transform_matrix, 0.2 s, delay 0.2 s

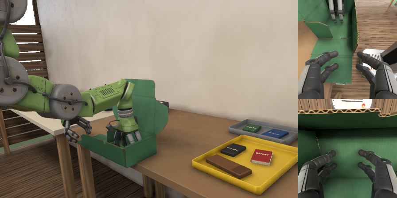R 493 -43 18, 0 1 -100, -6 100 1, 56, tips 18 -36 147, 18 36 147, -18 36 147, -18 -37 146. L 419 225 42, 8 -76 -65, -100 -8 -3, 46, tips 18 31 147, 18 -31 146, -18 -31 146, -18 31 147. Base. Camera -13 -784 406, 64 75 -20, 75 -66 -7
right matrix: -0.998 -0.059 0.004 0.493 -0.059 0.998 0.006 -0.043 -0.005 0.005 -1.000 0.018; gripper: 0.056; thumb: 0.018 -0.036 0.147; index: 0.018 0.036 0.147; middle: -0.018 0.036 0.147; ring: -0.018 -0.037 0.146
left matrix: 0.028 -0.996 0.082 0.419 -0.647 -0.081 -0.758 0.225 0.762 -0.032 -0.647 0.042; gripper: 0.046; thumb: 0.018 0.031 0.147; index: 0.018 -0.031 0.146; middle: -0.018 -0.031 0.146; ring: -0.018 0.031 0.147
base: 0.000 0.000 0.000

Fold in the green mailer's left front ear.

right matrix: -0.998 -0.056 -0.002 0.491 -0.056 0.998 -0.005 -0.044 0.002 -0.005 -1.000 0.003; gripper: 0.058; thumb: 0.018 -0.037 0.147; index: 0.018 0.038 0.148; middle: -0.018 0.038 0.147; ring: -0.018 -0.032 0.147
left matrix: 0.030 -0.997 0.074 0.425 -0.647 -0.076 -0.759 0.183 0.762 -0.025 -0.647 0.042; index: 0.018 -0.032 0.147; middle: -0.018 -0.031 0.147; ring: -0.018 0.032 0.146
